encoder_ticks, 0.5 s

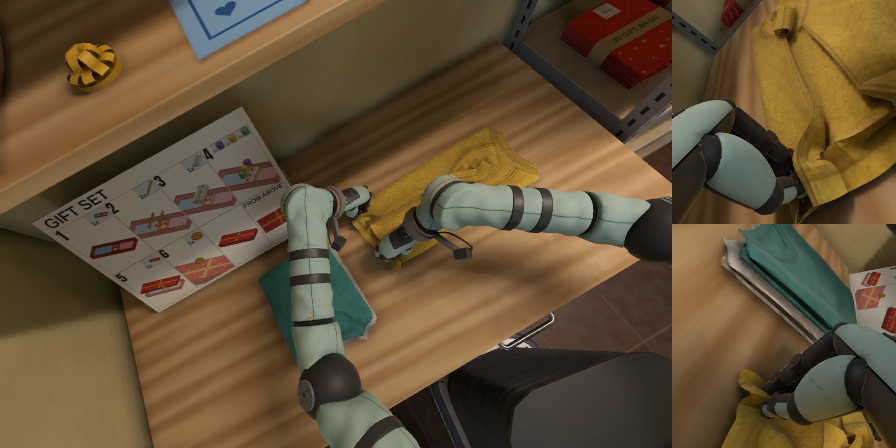R joints 74 2 -51 60 87 -71 -9, 494 188 16, 1 3 -100, 6 100 3, 0, tips 10 30 106, 18 41 105, 4 45 106. L joints 57 38 -25 62 107 -88 -30, 621 207 16, 1 -4 -100, -35 94 -4, 1, tips 12 -25 104, 18 -39 105, 4 -39 106. Torso joints 199. Base. Camera 348 257 655, 39 3 -92, -35 -92 -17
2885,2066,1469,2725,3042,1236,1942,0,10,30,106,18,41,105,4,45,106,2700,2480,1766,2754,3260,1048,1707,1,12,-25,104,18,-39,105,4,-39,106,199,0,0,2048

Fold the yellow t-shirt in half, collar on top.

2894,2102,1486,2791,3066,1205,1990,0,20,75,77,14,13,87,4,29,97,2727,2500,1755,2793,3278,1014,1777,0,19,-68,80,14,-13,88,5,-24,96,199,0,0,2048
